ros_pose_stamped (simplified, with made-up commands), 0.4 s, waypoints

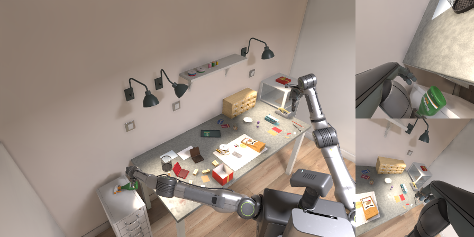R 712 39 1188, 0 0 -100, 100 0 0, 114, tips 18 -13 147, 25 124 148, 5 125 149, -15 125 145, -33 123 122. L 256 1070 662, -9 34 -94, -92 -39 -5, 95, tips 18 1 148, 28 -111 149, 7 -112 149, -12 -48 79, -25 -46 71. Camera -691 344 2020, 76 27 -59, 29 -96 -6
right_pose: {position: {x: 0.7120, y: 0.0390, z: 1.1876}, orientation: {x: -0.707, y: -0.708, z: 0.002, w: 0.000}}
right_gripper: {position: 0.1142}
right_thumb: {thumb_x: 0.0177, thumb_y: -0.0126, thumb_z: 0.1470}
right_index: {index_x: 0.0251, index_y: 0.1241, index_z: 0.1484}
right_middle: {middle_x: 0.0047, middle_y: 0.1246, middle_z: 0.1491}
right_ring: {ring_x: -0.0149, ring_y: 0.1251, ring_z: 0.1447}
right_little: {little_x: -0.0334, little_y: 0.1229, little_z: 0.1224}
left_pose: {position: {x: 0.2561, y: 1.0704, z: 0.6623}, orientation: {x: -0.822, y: 0.540, z: 0.134, w: 0.120}}
left_gripper: {position: 0.0945}
left_thumb: {thumb_x: 0.0182, thumb_y: 0.0006, thumb_z: 0.1479}
left_index: {index_x: 0.0278, index_y: -0.1113, index_z: 0.1494}
left_middle: {middle_x: 0.0075, middle_y: -0.1121, middle_z: 0.1492}
left_ring: {ring_x: -0.0117, ring_y: -0.0477, ring_z: 0.0791}
left_little: {little_x: -0.0253, little_y: -0.0465, little_z: 0.0710}

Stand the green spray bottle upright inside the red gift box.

right_pose: {position: {x: 0.7118, y: 0.0389, z: 1.1786}, orientation: {x: -0.707, y: -0.707, z: 0.001, w: 0.000}}
left_pose: {position: {x: 0.2561, y: 1.0711, z: 0.6535}, orientation: {x: -0.822, y: 0.540, z: 0.134, w: 0.120}}
left_gripper: {position: 0.0943}
left_thumb: {thumb_x: 0.0182, thumb_y: 0.0009, thumb_z: 0.1480}
left_index: {index_x: 0.0278, index_y: -0.1111, index_z: 0.1495}
left_middle: {middle_x: 0.0075, middle_y: -0.1119, middle_z: 0.1492}
left_ring: {ring_x: -0.0117, ring_y: -0.0472, ring_z: 0.0796}
left_little: {little_x: -0.0248, little_y: -0.0457, little_z: 0.0714}
